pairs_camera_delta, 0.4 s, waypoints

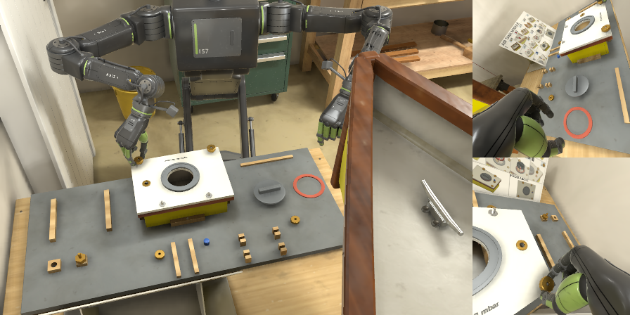R -293 4 1366, 1 71 70, -62 55 -56, 10, tips 15 29 125, 15 63 126, 7 45 62, -10 42 56, -22 42 51. L 267 -60 1355, -1 72 70, 66 -52 54, 22, tips 15 -21 124, 15 -73 125, 7 -43 74, -10 -40 66, -21 -39 60. Base. Camera 1095, 1 -71 -70

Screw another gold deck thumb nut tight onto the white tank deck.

R: position x=+2 y=-1 z=+2 rotation rx=+0.4 ry=+35.8 rz=+36.4 grip=-10 thumb thumb_x=+2 thumb_y=+13 thumb_z=-3 index index_x=+2 index_y=-13 index_z=-4 middle middle_x=+0 middle_y=+0 middle_z=+0 ring ring_x=+0 ring_y=-1 ring_z=+1 little little_x=+1 little_y=-1 little_z=+1 | L: position x=+0 y=+0 z=+0 rotation rx=-0.1 ry=+0.0 rz=+0.1 grip=+1 thumb thumb_x=+0 thumb_y=+1 thumb_z=+0 index index_x=+0 index_y=+0 index_z=+0 middle middle_x=+0 middle_y=+0 middle_z=+0 ring ring_x=+0 ring_y=+0 ring_z=-1 little little_x=+0 little_y=+0 little_z=+0 | base forward=+0 left=+0 turn_left=+0.0
